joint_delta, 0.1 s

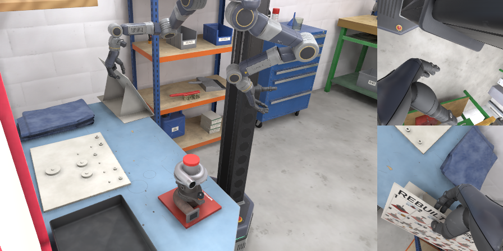R joints 74 52 -81 79 52 -83 -10, 422 -402 250, -48 -10 -87, 86 18 -49, 23, tips 15 28 124, 24 66 126, 6 66 125, -10 40 66, -21 39 59. L joints -17 -63 -17 120 0 -103 0, -147 184 268, -91 39 -14, -2 29 96, 96, tips 15 12 123, 21 -106 124, 4 -106 125, -13 -107 122, -28 -104 102. Torso joints 794. Base. Camera 748 1215 869, -37 -78 -50, -91 41 3

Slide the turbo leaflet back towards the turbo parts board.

R503497498500498502498501t500499500i499500500m500500500r500500501l500500499 B500500500
